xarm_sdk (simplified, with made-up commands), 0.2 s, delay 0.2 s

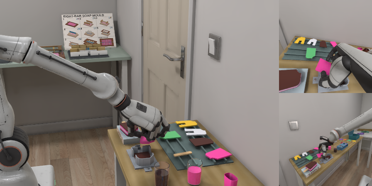R 550 75 930, 13 30 -95, 94 -35 2, 30, tips 23 31 158, 23 101 157, 9 65 89, -15 61 79, -31 60 72. Base. Camera 247 -1126 1538, 21 92 -33, 98 -22 0
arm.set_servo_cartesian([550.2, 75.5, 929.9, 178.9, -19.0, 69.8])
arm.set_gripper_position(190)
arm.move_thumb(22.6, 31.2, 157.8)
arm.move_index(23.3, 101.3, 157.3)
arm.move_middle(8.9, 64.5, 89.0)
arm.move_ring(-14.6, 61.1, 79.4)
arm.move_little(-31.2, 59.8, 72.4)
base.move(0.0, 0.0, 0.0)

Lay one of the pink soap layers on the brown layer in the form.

arm.set_servo_cartesian([534.8, 49.3, 925.9, 179.2, -19.1, 78.1])
arm.set_gripper_position(96)
arm.move_thumb(22.7, 37.3, 156.0)
arm.move_index(24.2, 95.3, 155.7)
arm.move_middle(8.9, 64.2, 89.3)
arm.move_ring(-14.5, 60.9, 79.5)
arm.move_little(-30.4, 59.3, 72.9)
